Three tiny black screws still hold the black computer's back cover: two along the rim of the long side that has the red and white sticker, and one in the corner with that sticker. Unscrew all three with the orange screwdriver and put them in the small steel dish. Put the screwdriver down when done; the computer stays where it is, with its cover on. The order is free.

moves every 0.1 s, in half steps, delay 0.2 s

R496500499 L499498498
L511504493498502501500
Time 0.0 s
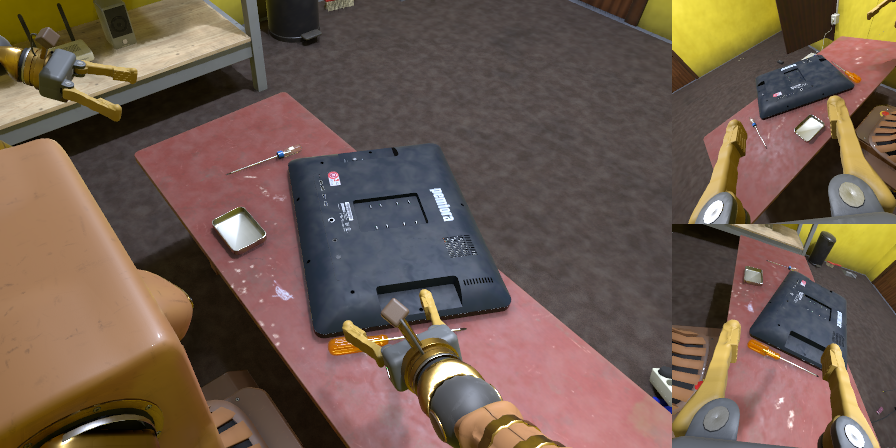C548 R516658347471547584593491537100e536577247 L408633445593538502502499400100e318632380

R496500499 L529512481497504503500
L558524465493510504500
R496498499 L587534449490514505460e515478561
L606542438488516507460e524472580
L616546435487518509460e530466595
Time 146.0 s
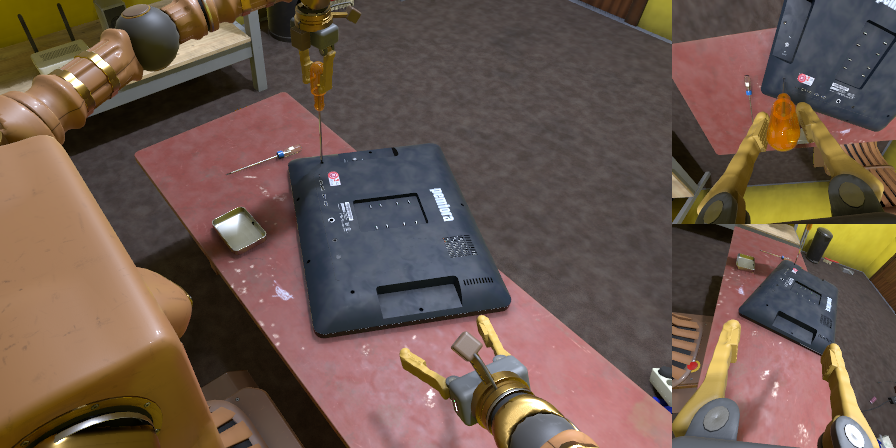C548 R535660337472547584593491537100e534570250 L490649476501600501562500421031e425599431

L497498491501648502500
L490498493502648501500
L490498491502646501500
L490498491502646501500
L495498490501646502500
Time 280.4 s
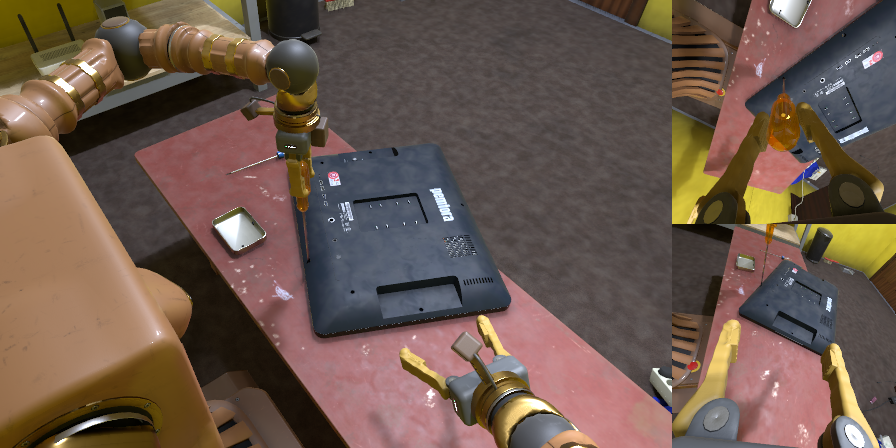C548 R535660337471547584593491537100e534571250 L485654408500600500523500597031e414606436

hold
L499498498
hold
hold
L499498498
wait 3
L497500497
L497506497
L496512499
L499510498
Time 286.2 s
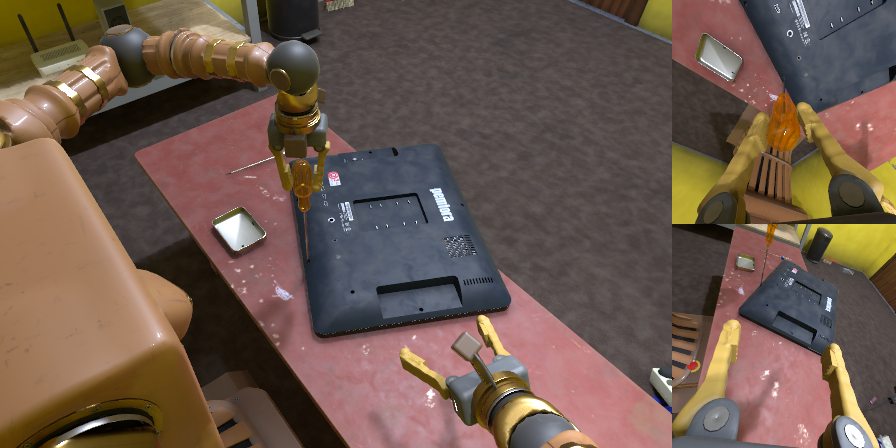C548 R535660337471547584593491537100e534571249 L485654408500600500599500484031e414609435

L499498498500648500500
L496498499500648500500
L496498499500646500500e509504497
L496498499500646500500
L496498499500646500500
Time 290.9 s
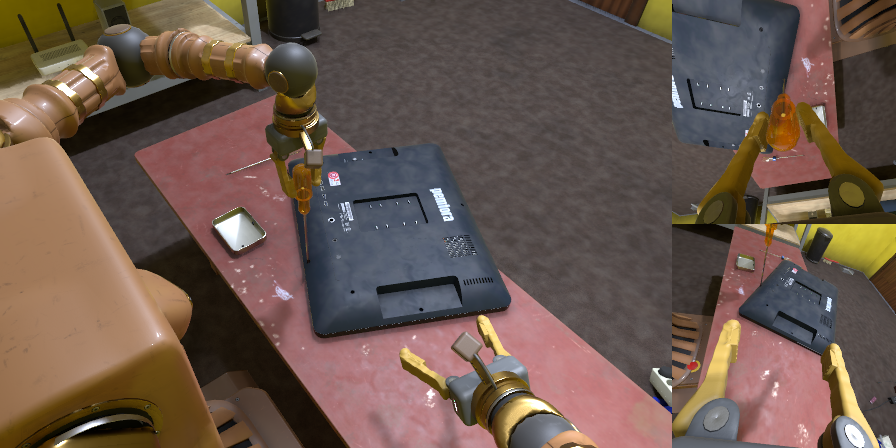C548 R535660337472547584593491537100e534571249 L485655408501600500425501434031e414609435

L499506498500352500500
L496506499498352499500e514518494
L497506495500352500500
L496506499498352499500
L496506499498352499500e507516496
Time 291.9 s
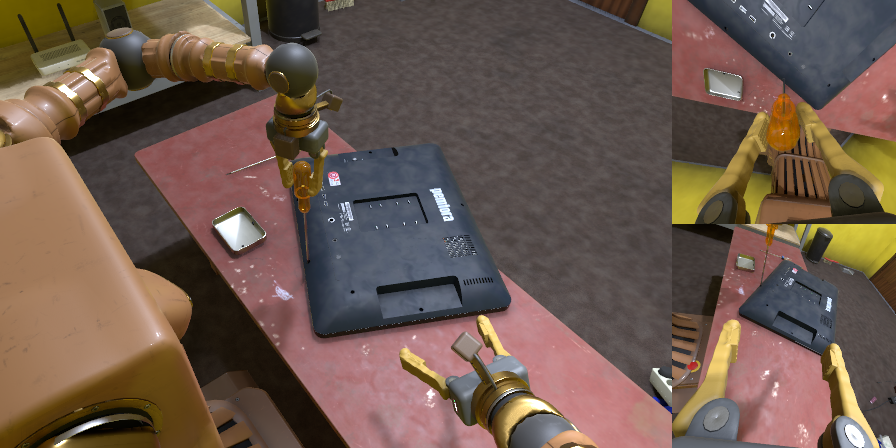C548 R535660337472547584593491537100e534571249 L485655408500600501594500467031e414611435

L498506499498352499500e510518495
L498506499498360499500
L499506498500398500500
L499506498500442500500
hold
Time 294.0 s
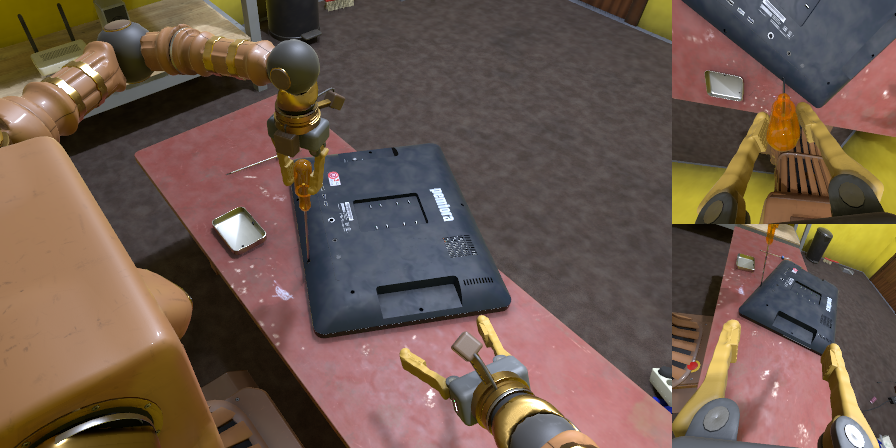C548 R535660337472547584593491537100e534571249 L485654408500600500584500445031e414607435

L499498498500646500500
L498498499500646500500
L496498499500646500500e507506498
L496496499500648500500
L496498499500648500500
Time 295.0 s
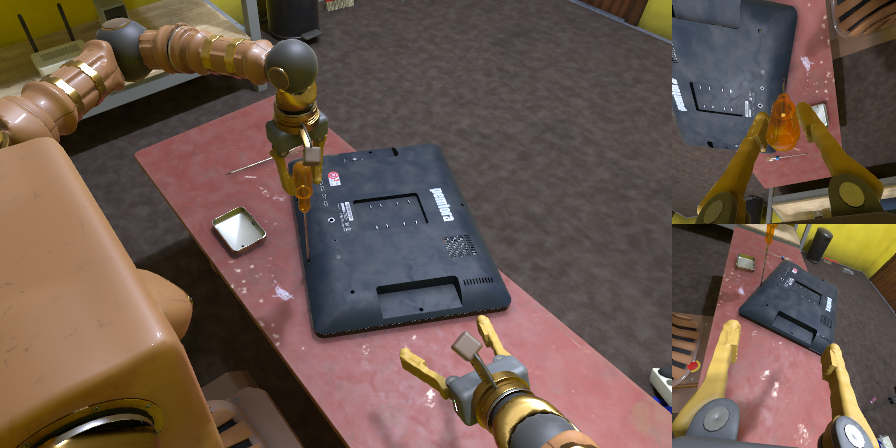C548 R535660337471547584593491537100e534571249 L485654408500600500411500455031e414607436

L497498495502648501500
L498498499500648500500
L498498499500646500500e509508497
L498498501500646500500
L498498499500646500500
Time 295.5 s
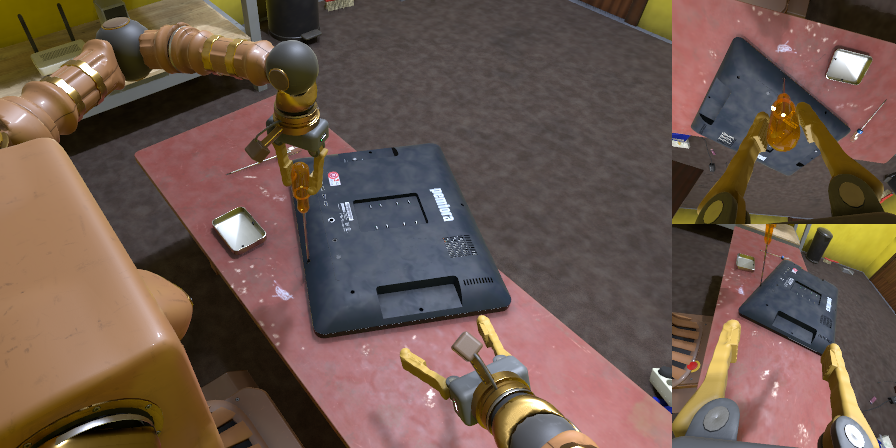C548 R535660337472547584593491537100e534571249 L485654408500600500416500555031e414606436

L497498495502648501500e514504496
L498498499500640500500
L498498499500600500500
L498496499500556500500
hold
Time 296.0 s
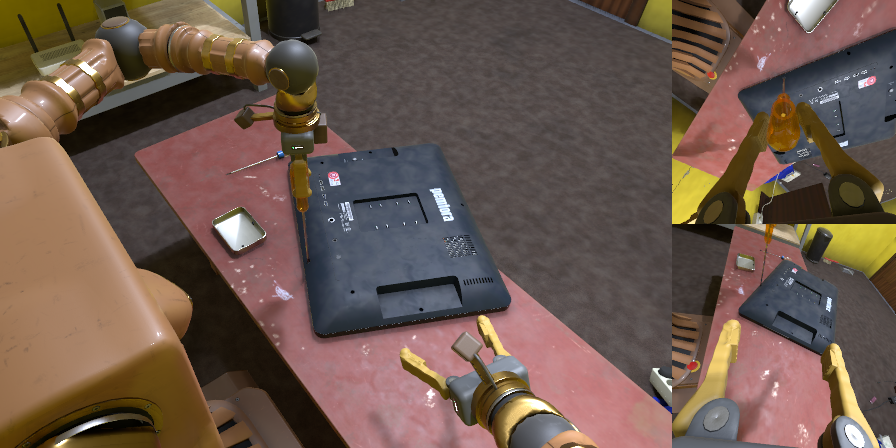C548 R535660337472547584593491537100e534571249 L485654408500600500504500600031e414606436

L499498498
hold
hold
hold
L501500498
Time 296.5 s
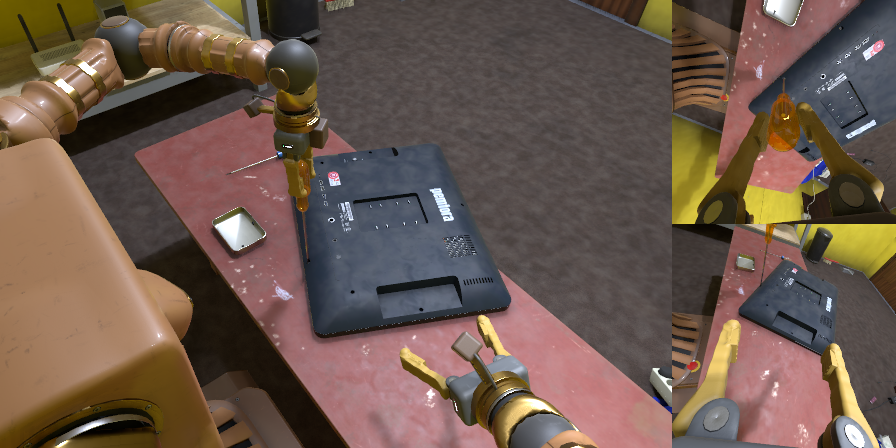C548 R535660337472547584593491537100e534571249 L485654408500600500528500596031e414606436

L500506500
L498510499
L497508497
L497504495500492500500
L497504495500454500500
L497504495500410500500e509516497
L496504499498374499500
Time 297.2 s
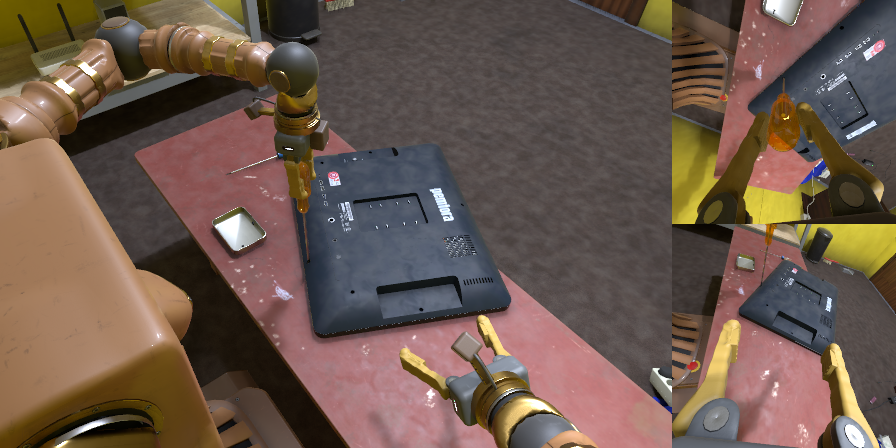C548 R535660337472547584593491537100e534571249 L485655408500600500528500596031e414606436

L496504499498358499500
L496504499498352499500e509514497
L496504499498352499500
L496504499498352499500
L496504499498352499500e512516495
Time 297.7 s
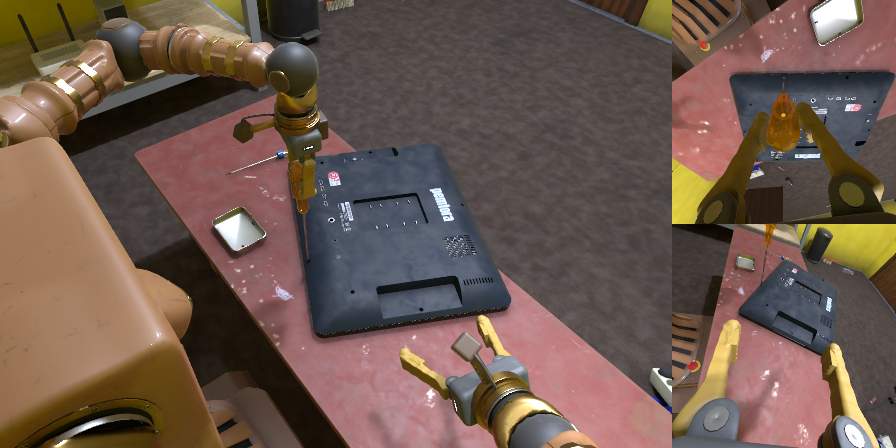C548 R535660337472547584593491537100e534571249 L485655408500600501451500587031e414607436

L497504495500352500500
L497504495500352500500
L497504495500352500500
L498504499498350499500e509512497
L498504499498350499500
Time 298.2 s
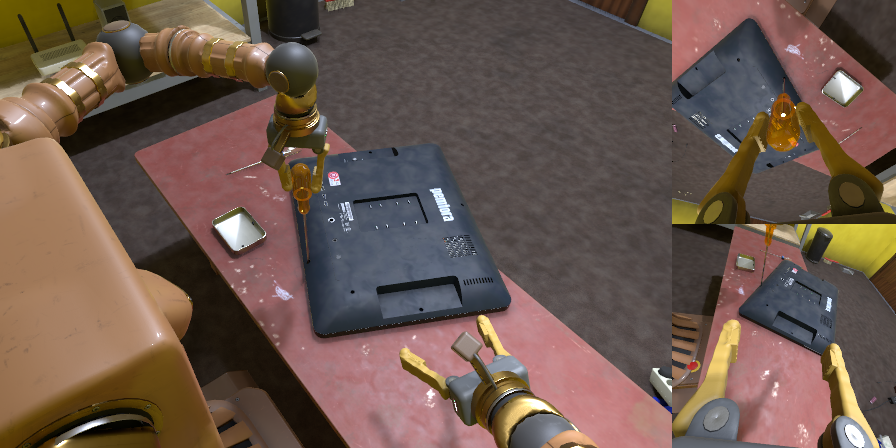C548 R535660337472547584593491537100e534571249 L485655408500600501400500502031e414608435

L498504499498350499500
L499504496500352500500e509514497
L499504496500352500500
L499504496500352500500
L496504499498352499500e512514495
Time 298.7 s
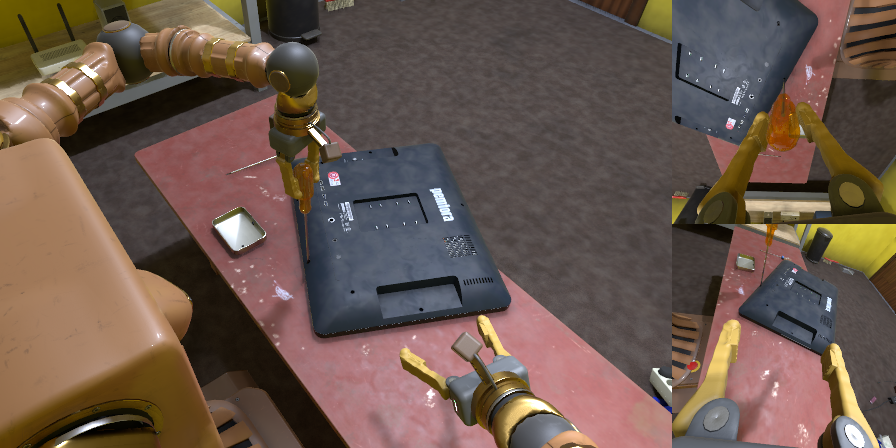C548 R535660337472547584593491537100e534571249 L485655408500600500449500414031e414608435

L496504499498352499500
L496506499498352499500
L496506499498352499500e512514495
L497506497498352499500
L497506497498352499500e514518494
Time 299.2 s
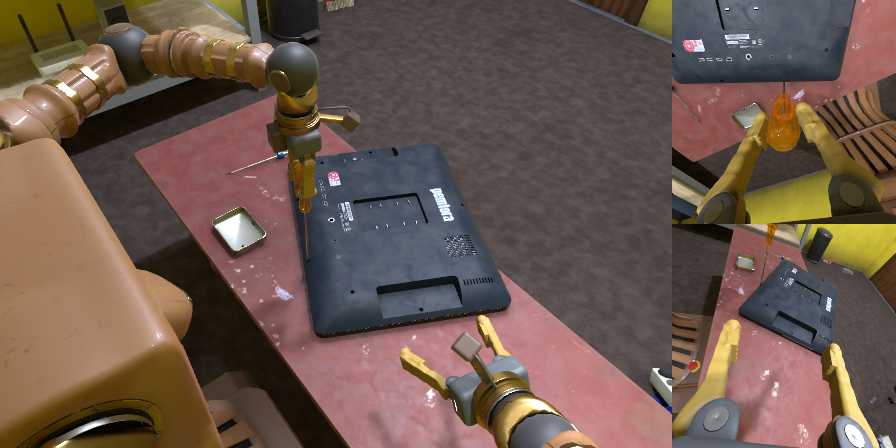C548 R535660337472547584593491537100e534571249 L485655408500600501548500412031e414609435

L497506497498352499500
L499506498498352499500
L495506496499350498500e510518495
L498506493501350498500
L497506495501358498500
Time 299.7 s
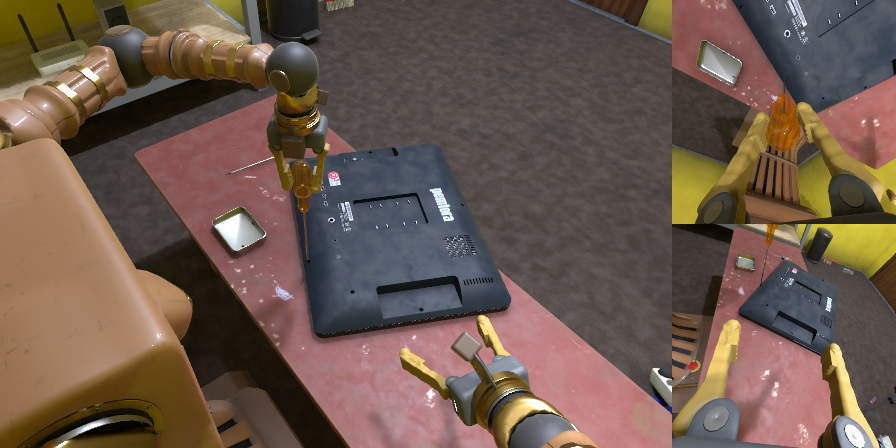C548 R535660337472547584593491537100e534571249 L485655408500600500600500498031e414609435

L501506496500398500500
hold
hold
hold
hold
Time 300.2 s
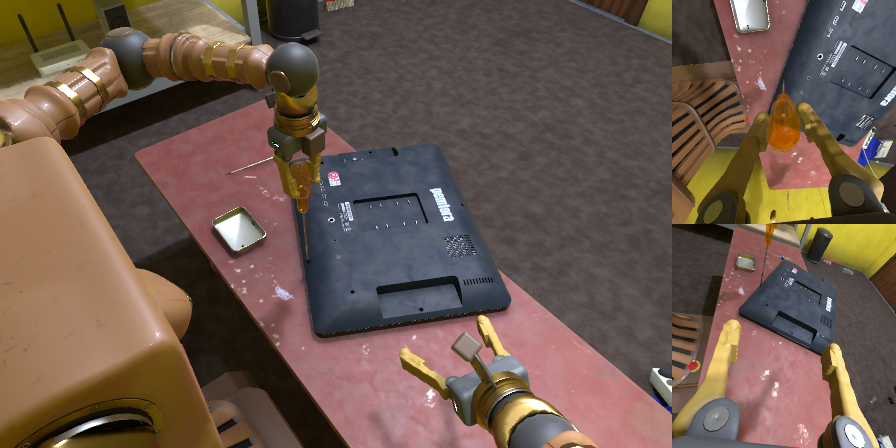C548 R535660337472547584593491537100e534571249 L485655408500600501568500573031e414610435

hold
L499498498
L496492501499506498500
L496490501499546498500
L499490498500590500500e507504498
L498494499500626500500e516504494
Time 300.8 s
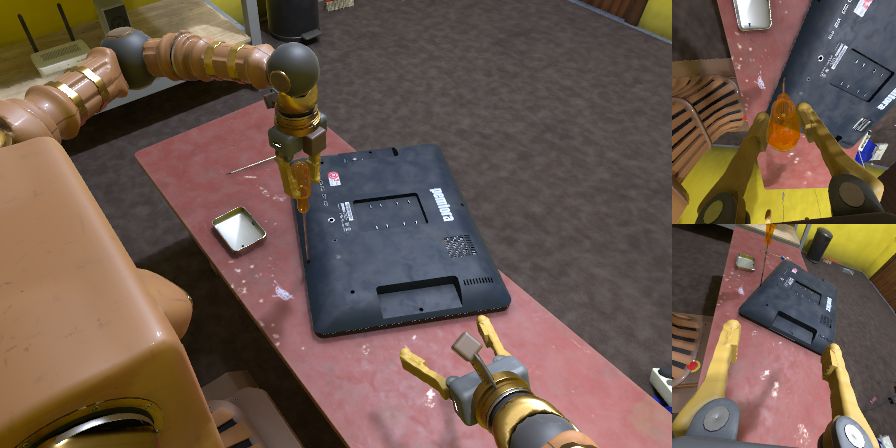C548 R535660337472547584593491537100e534571249 L485655408500600500568500573031e414610435

L499498496502640501500
L498498499500644500500
L498498499500646500500e514500496
L498496499500646500500
L498498499500646500500
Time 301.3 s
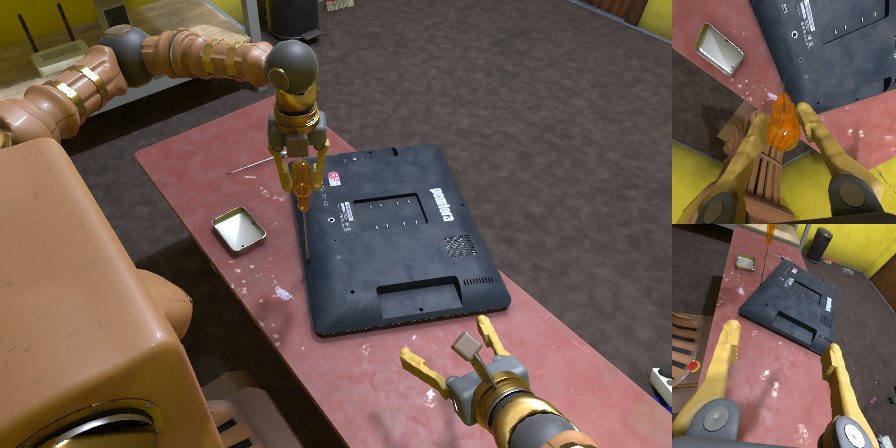C548 R535660337472547584593491537100e534571249 L485654408500600500600500494031e414609435

L501498498500646500500e509506497
L498498499500648500500
L499498498500648500500
L498498499500648500500e509508497
L499498498500646500500
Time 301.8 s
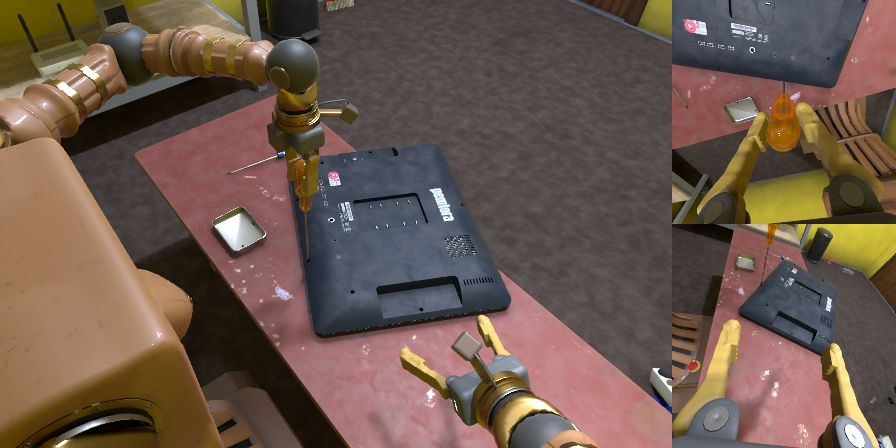C548 R535660337471547584593491537100e534571249 L485654408500600500545500411031e414609435

L499498498500646500500
L499498498500646500500
L499496498500648500500e514504496
L498498499500648500500
L498498499500648500500
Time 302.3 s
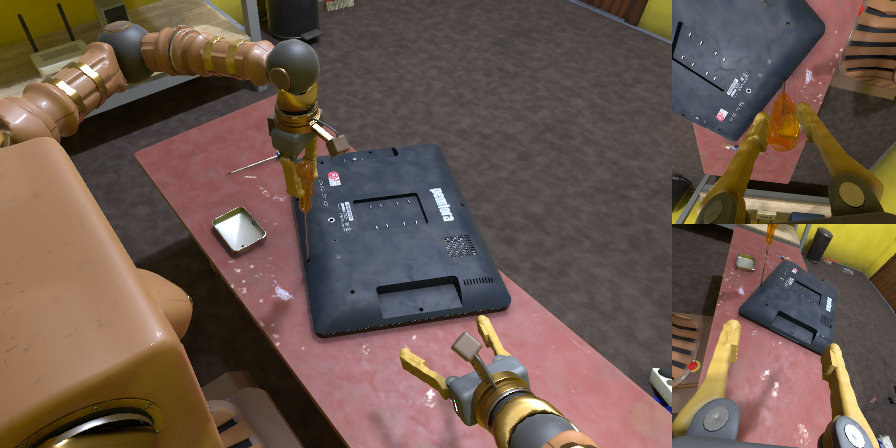C548 R535660337472547584593491537100e534571249 L485654408500600500446500416031e414608435

L498498499500646500500
L499498498500646500500e509508497
L499498498500646500500
L497498497500648500500
L496498499500648500500
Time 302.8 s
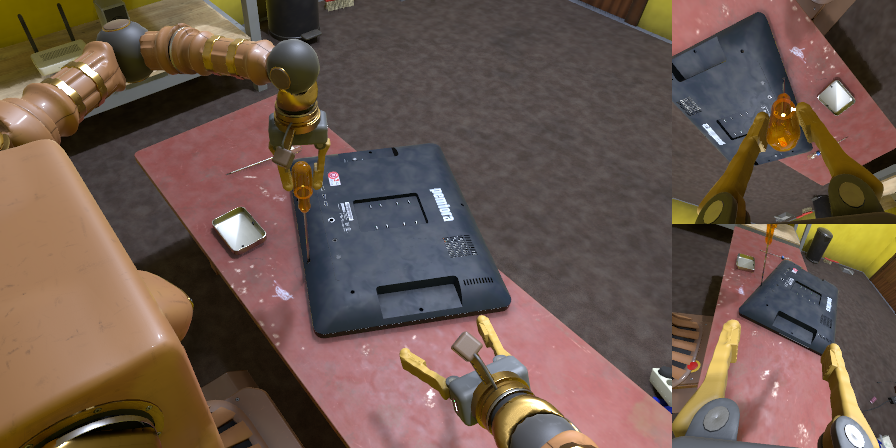C548 R535660337471547584593491537100e533571249 L485654408500600500400500505031e414607436

L498498499500648500500e509508497
L498496499500646500500
L498498499500646500500
L499498496502646501500
L499498498500640500500e514506496
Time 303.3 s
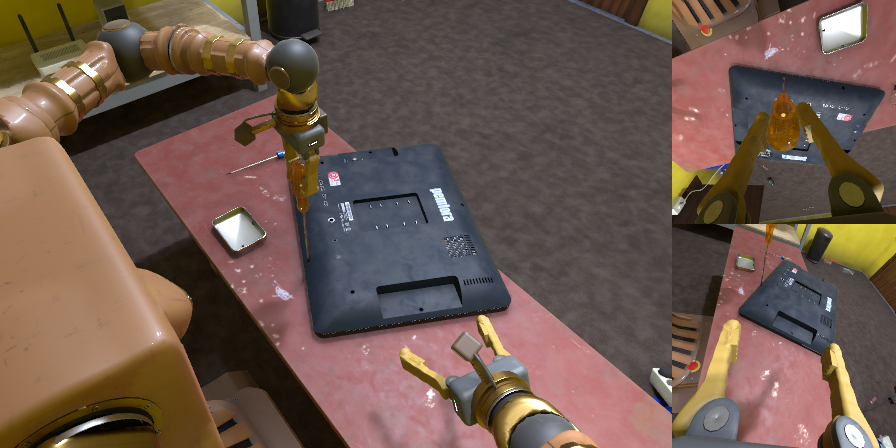C548 R535660337471547584593491537100e534571249 L485654408500600500454500589031e414607435

L499496498500602500500
L499498498500556500500
hold
L499498498
hold
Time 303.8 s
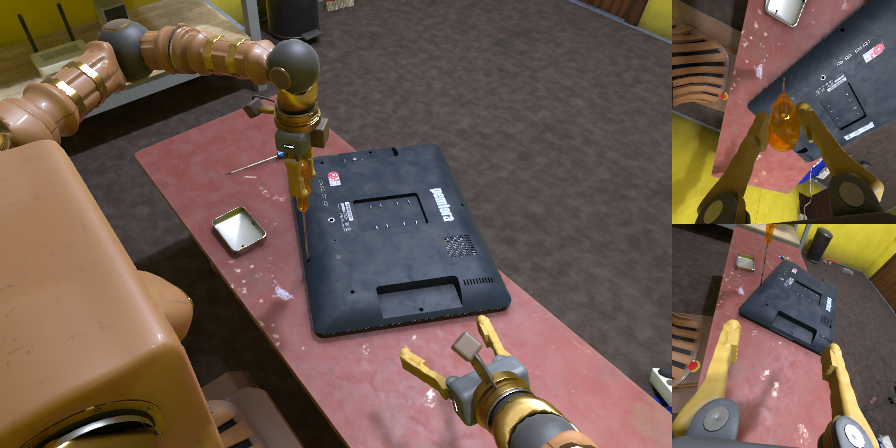C548 R535660337472547584593491537100e533571249 L485654408500600500527500596031e414607435

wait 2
L498500499
L498506499500502500500
L498510499
hold
L497504497500492500500
L497504497500452500500
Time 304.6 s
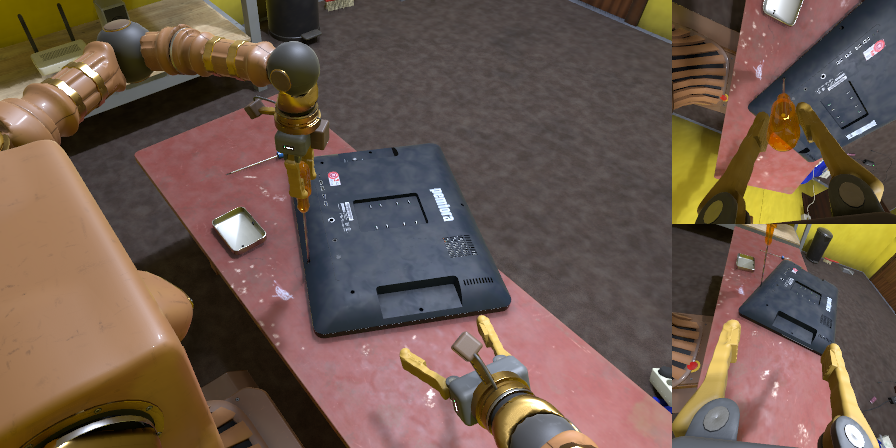C548 R535660337472547584593491537100e533571249 L485655408500600500529500596031e414607435

L497504497500408500500
L497504497500374500500e509510497
L496504501498358499500
L496504501498354499500e512518495
L496504499498352499500
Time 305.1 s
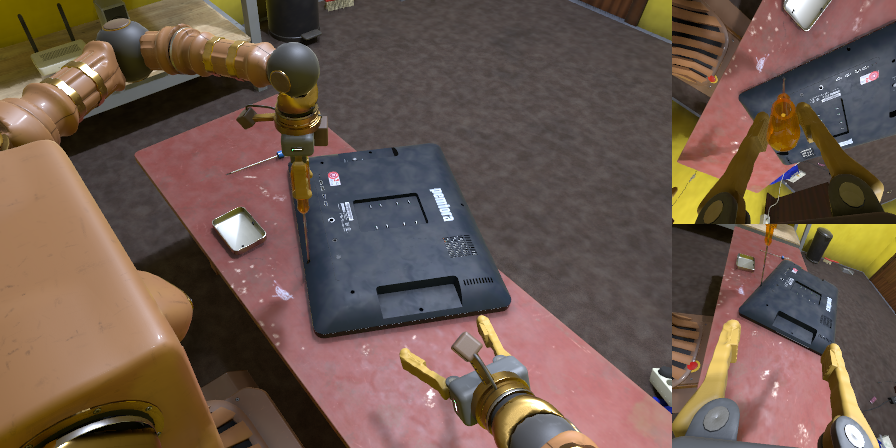C548 R535660337472547584593491537100e534571249 L485655408500600500490500599031e414607435

L497504495500352500500
L497504495500352500500e509512497
L497504495500352500500
L496504499498350499500
L496504499498350499500e512514495
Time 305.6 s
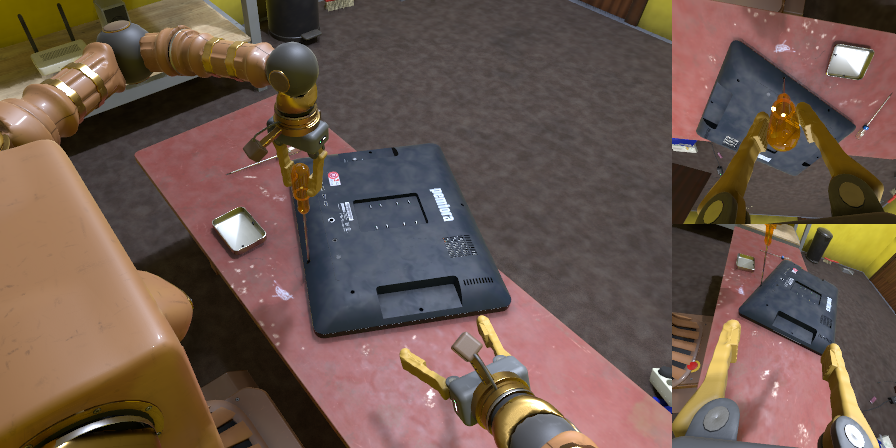C548 R535660337472547584593491537100e534571249 L485655408500600500409500542031e414608436

L496504501498350499500
L497504497500352500500
L497504497500352500500e512514495
L497504497500352500500
L496504499498352499500
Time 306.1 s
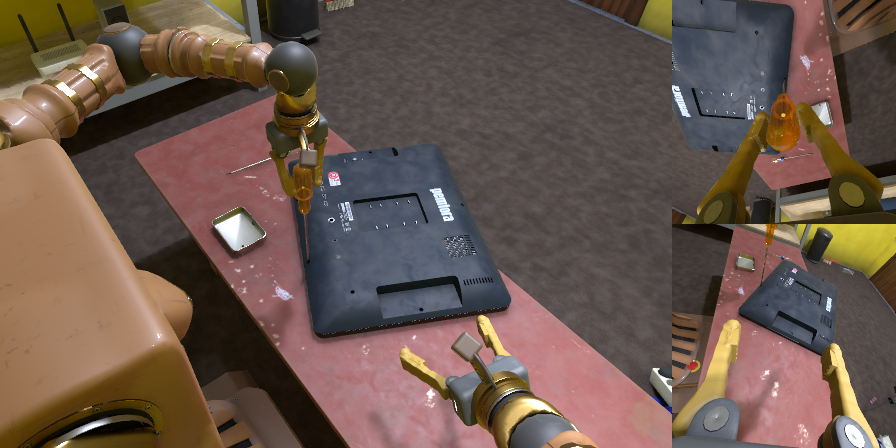C548 R535660337472547584593491537100e534571249 L485655408501600500418501442031e413609436

L496504499498352499500e512512495
L496504499498352499500
L497504497498352499500e514518494
L497504497498352499500
L497504497498352499500
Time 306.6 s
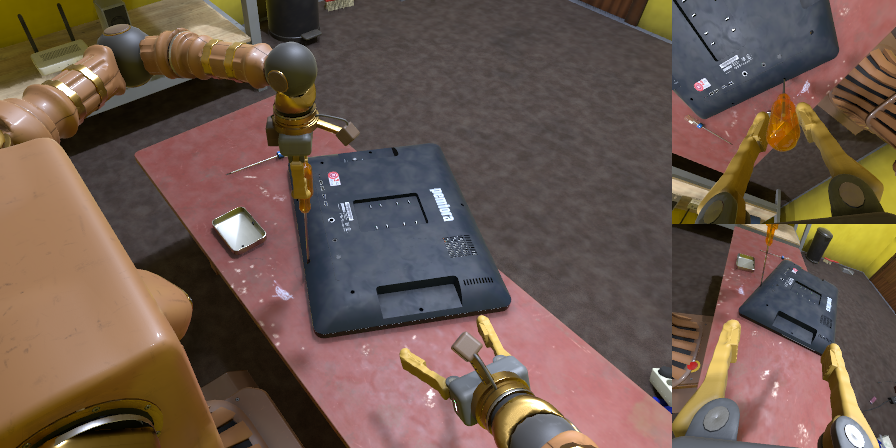C548 R535660337472547584593491537100e534571249 L485655408501600500508500400031e413609436

L497504497498350499500
L499504498498350499500e512514495
L499504496498352499500
L499504498498352499500
L499504498498352499500e514516494
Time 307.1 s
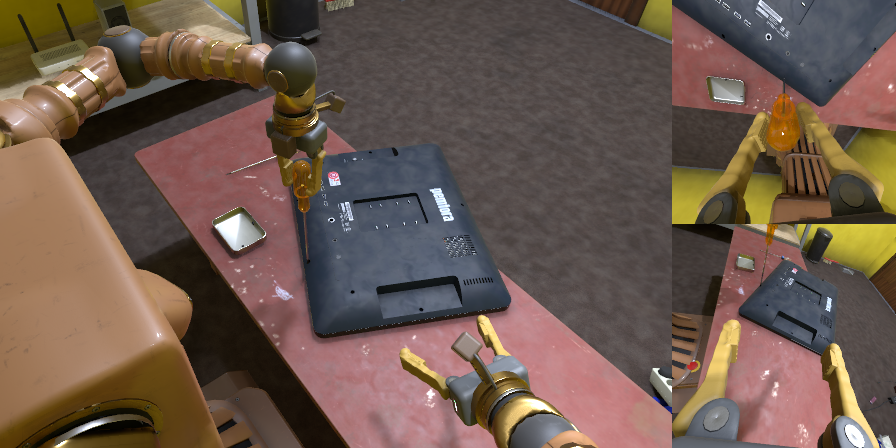C548 R535660337472547584593491537100e534571249 L484655408501600501591500458031e414610435

L501504498498352499500
L501504498498360499500
L501504496500398500500
L497504497501442498500
hold
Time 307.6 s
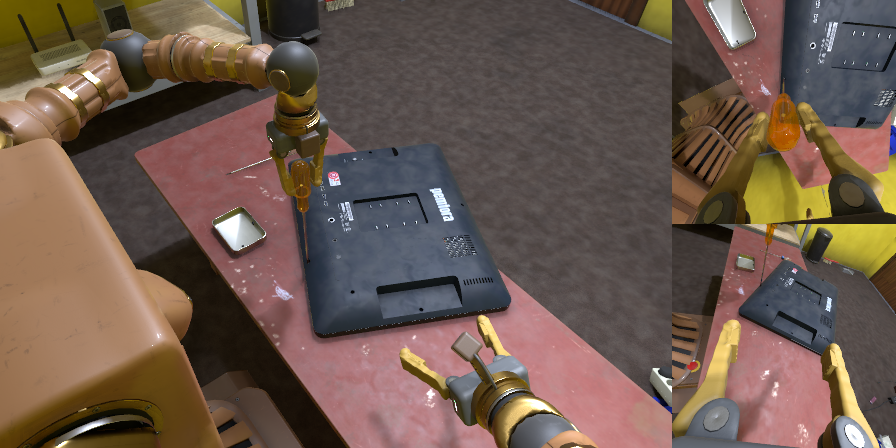C548 R535660337472547584593491537100e534571249 L485655408500600500588500548031e414611435

hold
hold
hold
hold
hold
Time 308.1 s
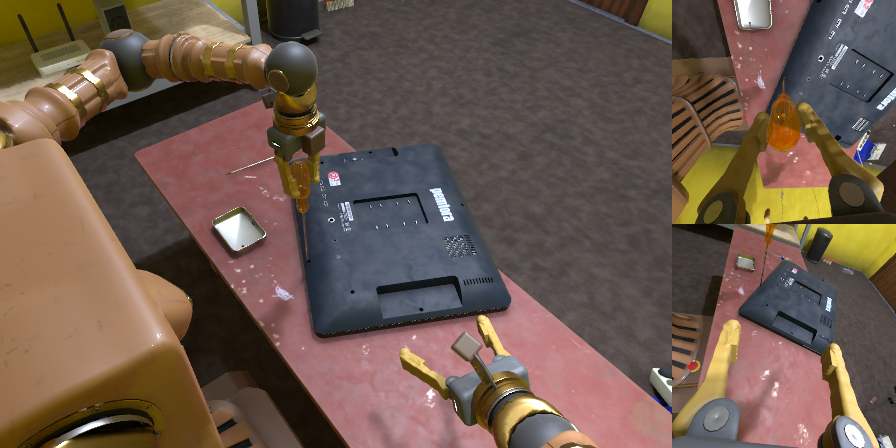C548 R535660337472547584593491537100e534571249 L485655408500600500566500575031e414611435

hold
L499498498
L500492500500508500500
L500490500500546500500
L498490499500592500500
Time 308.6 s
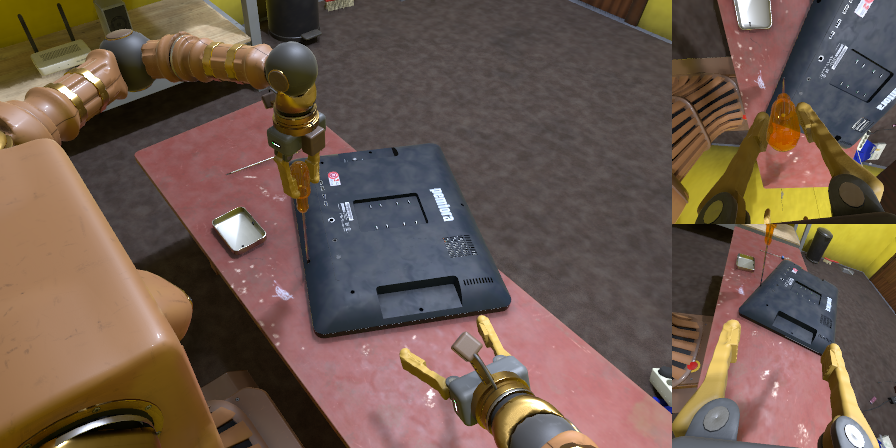C548 R535660337472547584593491537100e534571249 L485655408500600500566500575031e414611435

L498494499500626500500
L498498499500640500500
L500498500500644500500
L501496498500646500500
L499496498500646500500
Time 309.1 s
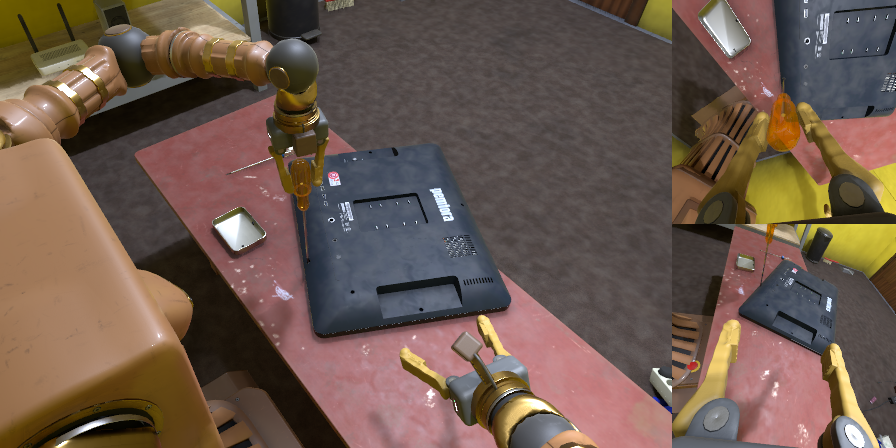C548 R535660337472547584593491537100e534571249 L485654408500600500597500524031e414609435

L495498496501646498500
L495498496501646498500e509506497
L496498499501648498500
L498498499500648500500
L498498499500648500500e516506494
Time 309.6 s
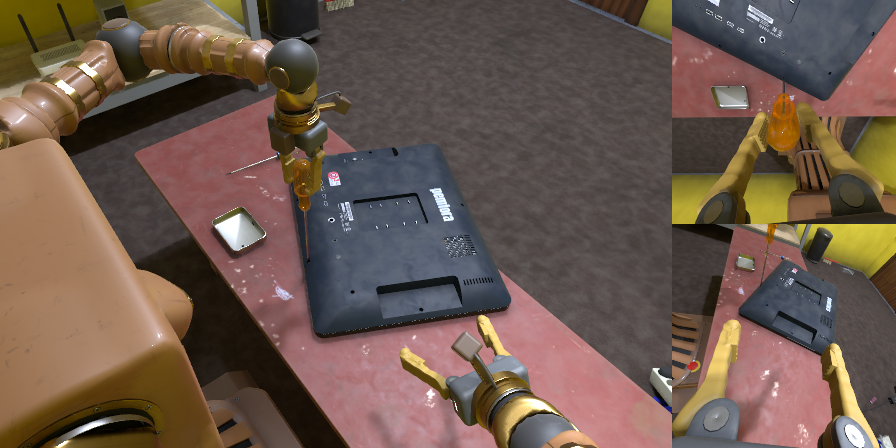C548 R535660337472547584593491537100e534571249 L485654408500600500570500429031e413607436

L498498499500646500500
L500498500500646500500
L500498500500646500500
L501496498500648500500e516506494
L499498498500648500500
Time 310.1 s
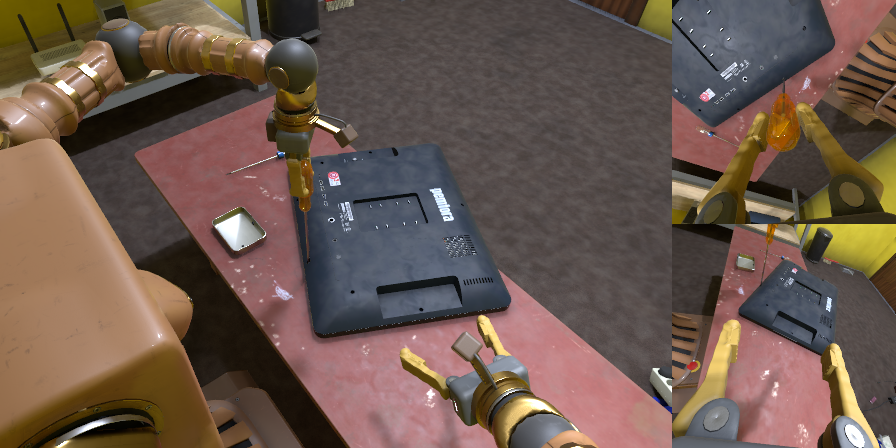C548 R535660337472547584593491537100e534571249 L485654408500600500474500403031e413607436

L499498498500648500500
L499498498500646500500
L494498498501646498500e509506497
L494498498501646498500
L498498499500648500500
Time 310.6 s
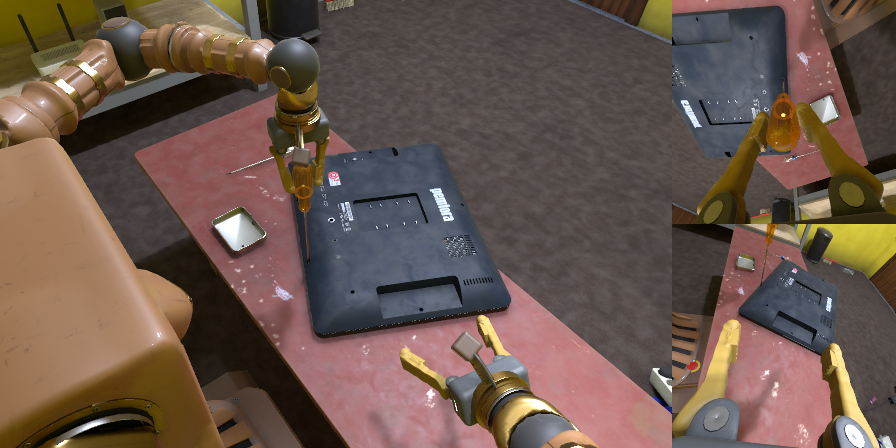C548 R535660337472547584593491537100e534571249 L485654408500600500403500474031e414606436

L499498496502648501500e516510494
L499498496502648501500
L498498499500646500500
L498498499500646500500
L498496499500646500500e514504496
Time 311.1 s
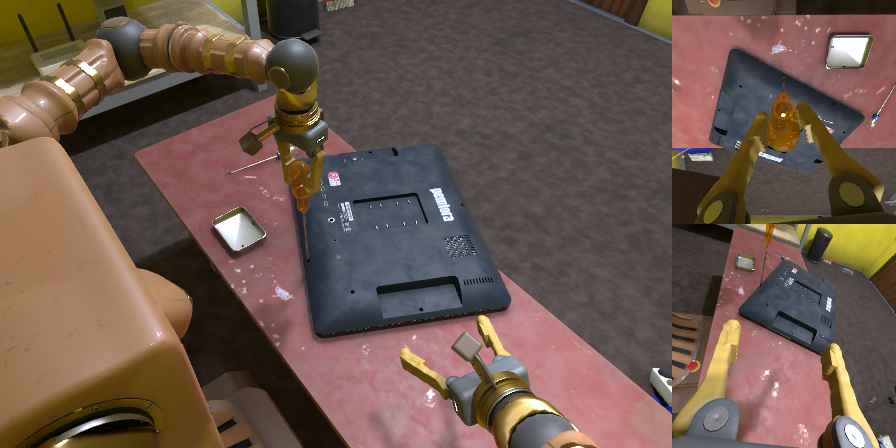C548 R535660337472547584593491537100e534571249 L485654408500600500429500571031e414606436

L499498498500640500500
L499498498500600500500
L500496500500556500500
hold
hold
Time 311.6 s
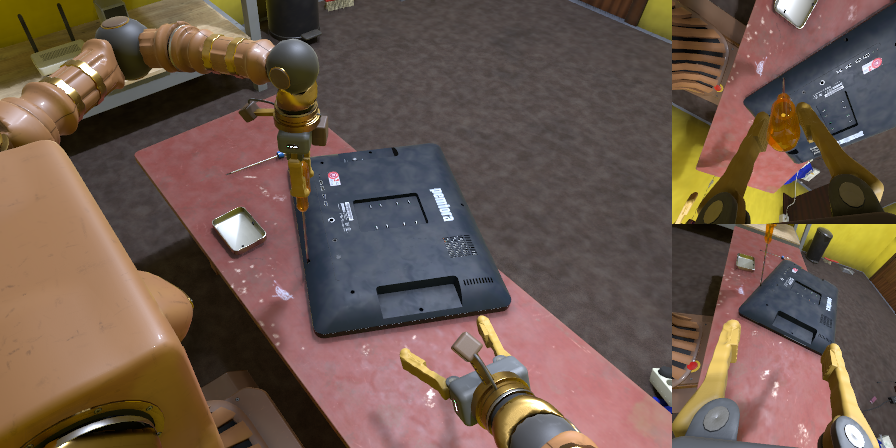C548 R535660337472547584593491537100e533571249 L485654408500600500519500598031e414606436

L499498498
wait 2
L499500498
L499504498
L499510498
L499510498
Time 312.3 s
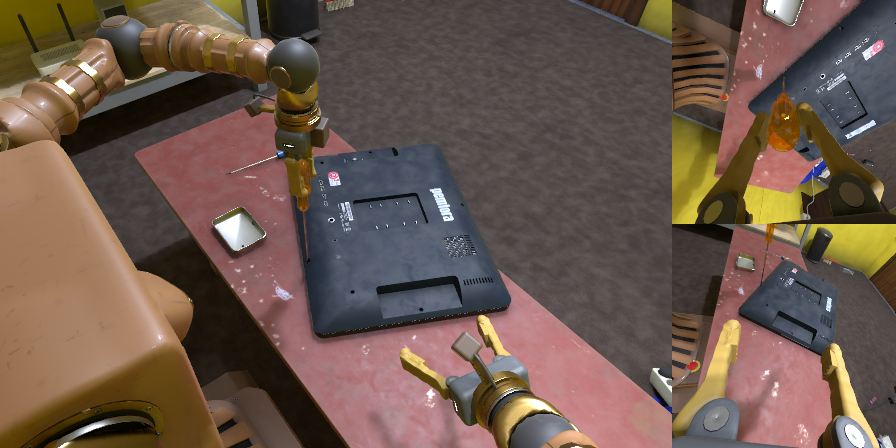C548 R535660337472547584593491537100e533571249 L485654408500600500528500596031e414606436

L497506497
L493506496501476498500
L493506496501432498500e509512497
L497506497500390500500e509516497
L496506499498364499500
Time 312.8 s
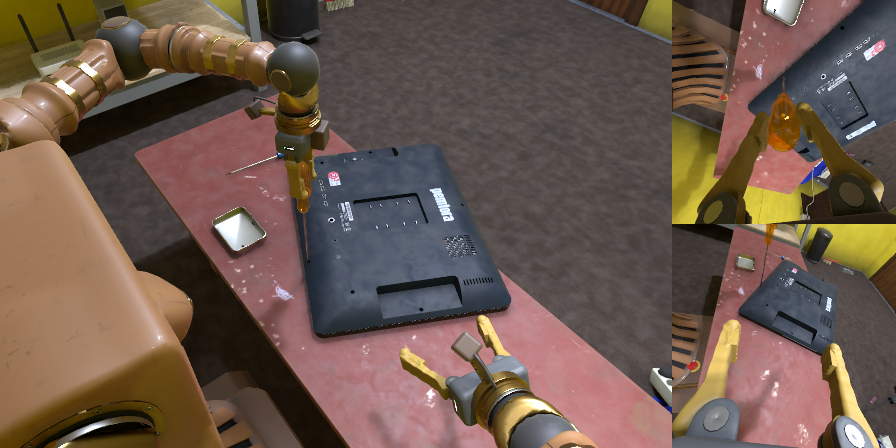C548 R535660337472547584593491537100e533571249 L485655408500600500528500596031e414606436

L496506499498354499500
L496506499498352499500e509512497
L497506497498352499500
L497506497498352499500
L497506497498352499500e509514497
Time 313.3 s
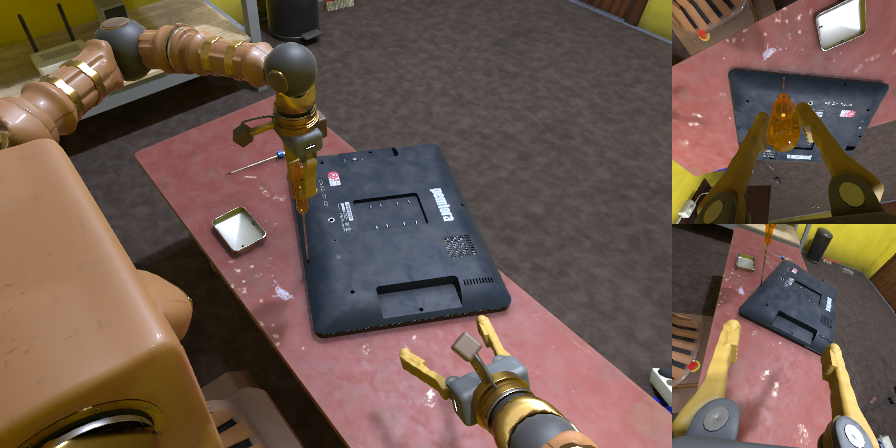C548 R535660337472547584593491537100e534571249 L485655408501600501442500581031e413606436

L499506498498352499500
L499506498498352499500
L498506499498352499500e512518495
L494506498499352498500
L494506498499352498500
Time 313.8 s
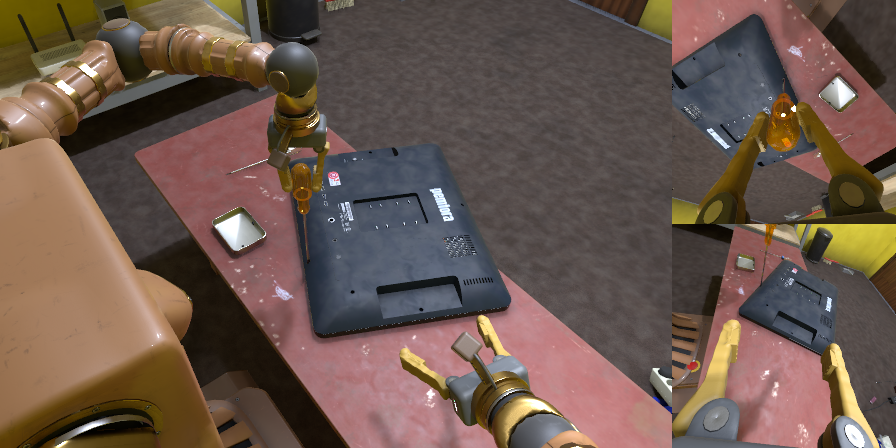C548 R535660337472547584593491537100e534571249 L485655408500600501400500491031e414607436

L499506498500350500500
L499506496500350500500e516514494
L496506499498352499500
L496506501498352499500
L496506499498352499500e512514495
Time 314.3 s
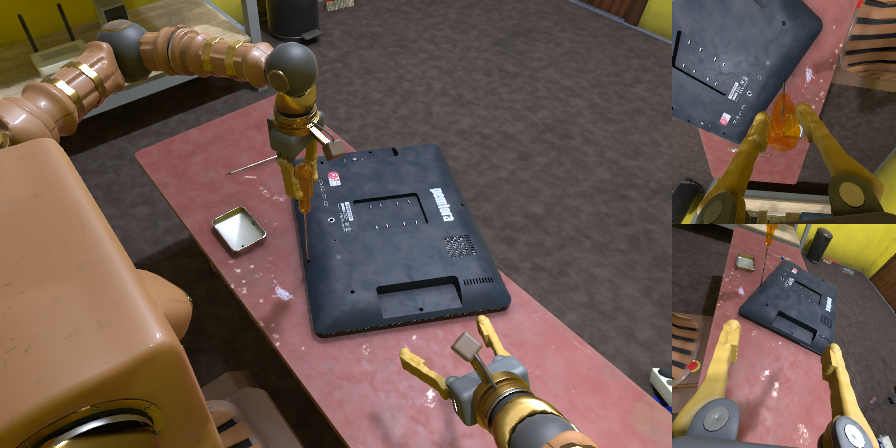C548 R535660337472547584593491537100e534571249 L485655408500600500458501409031e414608436

L496506499498352499500
L497506495500352500500
L496506499498352499500e512512495
L497506497498352499500
L497506497498350499500e514518494
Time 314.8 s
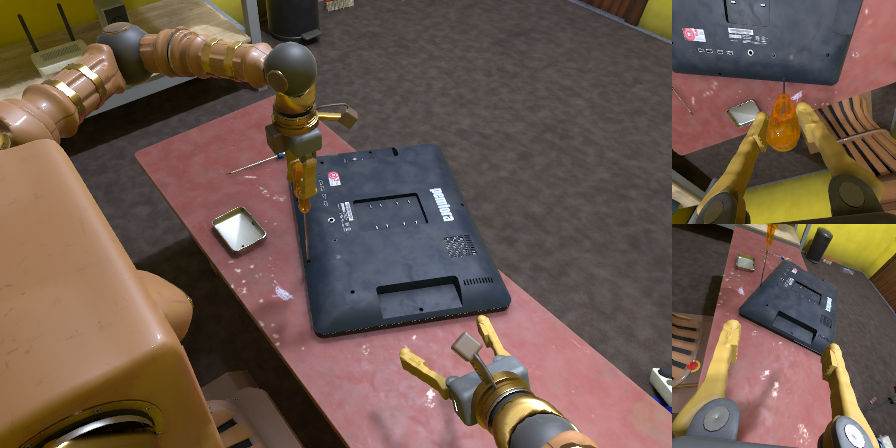C548 R535660337472547584593491537100e534571249 L485655408501600501548500412031e413608436

L497506497498350499500
L499506498498352499500
L499506498498352499500e512514495
L499506498498352499500
L498506499498376499500
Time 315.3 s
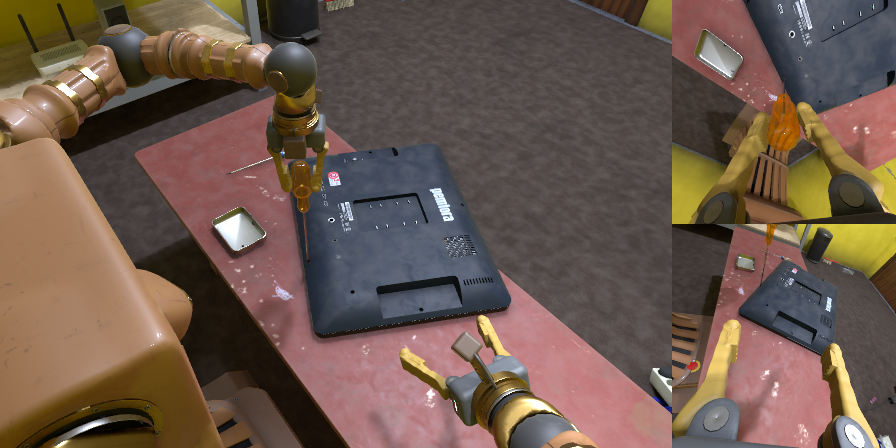C548 R535660337472547584593491537100e534571249 L485655408501600501600499508031e414609435

L498506499498420499500
hold
hold
hold
hold
